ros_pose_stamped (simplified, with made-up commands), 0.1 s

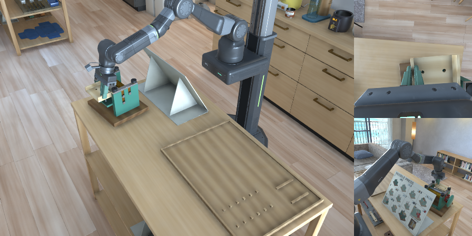R 837 33 152, 26 4 -97, 17 -99 0, 7. Base. Camera 1237 1327 1073, -41 -66 -63, -85 53 0
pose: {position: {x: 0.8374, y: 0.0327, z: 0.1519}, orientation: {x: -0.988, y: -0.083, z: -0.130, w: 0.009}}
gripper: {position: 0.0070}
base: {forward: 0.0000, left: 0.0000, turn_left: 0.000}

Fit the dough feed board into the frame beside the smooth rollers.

pose: {position: {x: 0.8273, y: 0.0303, z: 0.1401}, orientation: {x: -0.988, y: -0.083, z: -0.129, w: 0.009}}
gripper: {position: 0.0000}
base: {forward: -0.0001, left: 0.0000, turn_left: 0.000}
